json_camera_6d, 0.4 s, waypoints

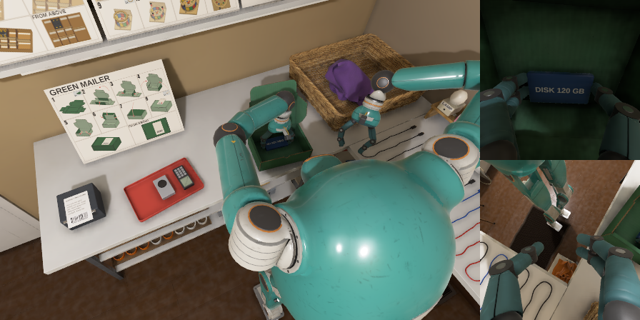R 402 -51 996, -24 85 47, -84 -43 33, 51, tips 0 -35 146, 12 34 146, -12 33 146. L 150 -72 1159, -2 57 82, -95 24 -19, 94, tips 0 56 146, 12 -55 147, -12 -55 147. Base. Camera 936, 2 -56 -83
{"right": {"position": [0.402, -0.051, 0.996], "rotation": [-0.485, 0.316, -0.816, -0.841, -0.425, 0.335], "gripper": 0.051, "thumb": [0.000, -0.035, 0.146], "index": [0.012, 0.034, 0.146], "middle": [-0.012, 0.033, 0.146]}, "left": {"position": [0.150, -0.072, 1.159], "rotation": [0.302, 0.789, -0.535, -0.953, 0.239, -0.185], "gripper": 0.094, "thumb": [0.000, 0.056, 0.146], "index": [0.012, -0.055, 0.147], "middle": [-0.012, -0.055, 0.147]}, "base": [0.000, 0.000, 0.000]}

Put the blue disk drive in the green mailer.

{"right": {"position": [0.401, -0.051, 0.997], "rotation": [-0.484, 0.316, -0.816, -0.841, -0.426, 0.335], "gripper": 0.051, "thumb": [0.000, -0.035, 0.146], "index": [0.012, 0.034, 0.146], "middle": [-0.012, 0.033, 0.146]}, "left": {"position": [0.150, -0.073, 1.158], "rotation": [0.295, 0.794, -0.531, -0.955, 0.229, -0.187], "gripper": 0.103, "thumb": [0.000, 0.061, 0.146], "index": [0.012, -0.060, 0.147], "middle": [-0.012, -0.060, 0.147]}, "base": [0.000, 0.000, -0.001]}
